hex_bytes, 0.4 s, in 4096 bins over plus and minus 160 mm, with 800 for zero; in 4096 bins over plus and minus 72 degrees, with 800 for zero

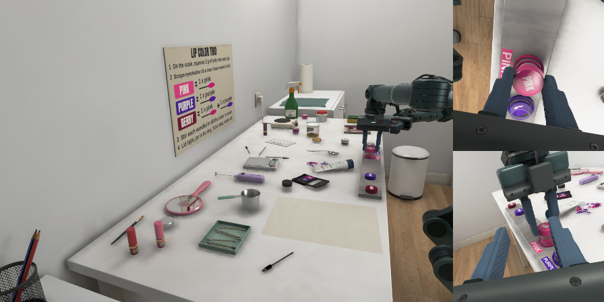R 630 348 1211, -69 0 -72, -72 2 69, 46. L 534 404 1138, -1 100 0, -89 -1 46, 33. Base. Camera 458, -2 32 95, 100 5 0

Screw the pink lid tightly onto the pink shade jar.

8008008008008008009537FF7FE874800800800FFF800800800
